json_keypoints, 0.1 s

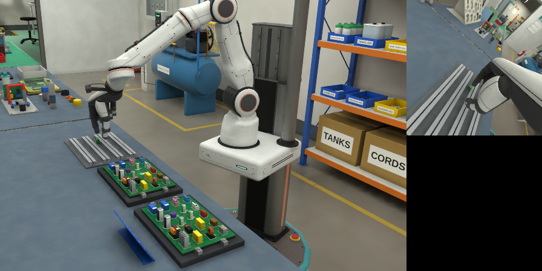R 468 -354 68, 1 -1 -100, -20 -98 1, 25, tips 21 34 177, 22 100 178, 9 61 105, -14 57 94, -30 55 85. Base. Camera 1356 882 605, -72 -60 -35, -64 76 3
{"arm": {"points": [467.1, -352.8, 188.1, 472.6, -332.2, 67.8, 463.5, -376.6, 68.3], "thumb": [21.3, 33.9, 176.7], "index": [21.9, 99.5, 178.0], "middle": [8.6, 61.5, 105.2], "ring": [-13.9, 56.9, 94.1], "little": [-30.2, 55.2, 84.9]}, "base": [0.0, 0.0, 0.000]}

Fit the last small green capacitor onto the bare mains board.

{"arm": {"points": [461.4, -379.9, 181.0, 467.7, -360.9, 60.6, 454.8, -404.2, 61.5], "thumb": [21.5, 33.6, 176.7], "index": [21.7, 99.0, 178.2], "middle": [8.3, 62.2, 104.8], "ring": [-14.0, 57.0, 93.6], "little": [-29.8, 55.6, 84.6]}}
